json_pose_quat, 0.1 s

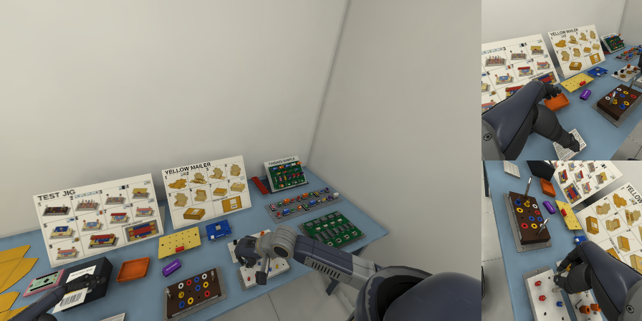R 400 -153 73, 0 0 -100, 74 67 0, 0, tips 15 36 124, 16 56 126, 7 44 67, -10 41 59, -21 40 54. L 412 303 147, 0 -56 -83, -94 29 -19, 96, tips 15 12 123, 21 -106 124, 4 -106 125, -13 -107 122, -28 -104 102. Base. Camera 117 -31 715, 80 -30 -53, -35 -94 0
{"right": {"position": [0.400, -0.153, 0.073], "rotation": [0.002, 0.406, 0.914, 0.000], "gripper": 0.000, "thumb": [0.015, 0.036, 0.124], "index": [0.016, 0.056, 0.126], "middle": [0.007, 0.044, 0.067], "ring": [-0.010, 0.041, 0.059], "little": [-0.021, 0.040, 0.054]}, "left": {"position": [0.412, 0.303, 0.147], "rotation": [0.171, 0.547, -0.783, 0.240], "gripper": 0.096, "thumb": [0.015, 0.012, 0.123], "index": [0.021, -0.106, 0.124], "middle": [0.004, -0.106, 0.125], "ring": [-0.013, -0.107, 0.122], "little": [-0.028, -0.104, 0.102]}, "base": [0.000, 0.000, 0.000]}

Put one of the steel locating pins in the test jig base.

{"right": {"position": [0.402, -0.139, 0.107], "thumb": [0.016, 0.043, 0.122], "index": [0.017, 0.048, 0.124], "middle": [0.007, 0.043, 0.065], "ring": [-0.010, 0.040, 0.058], "little": [-0.021, 0.040, 0.053]}}
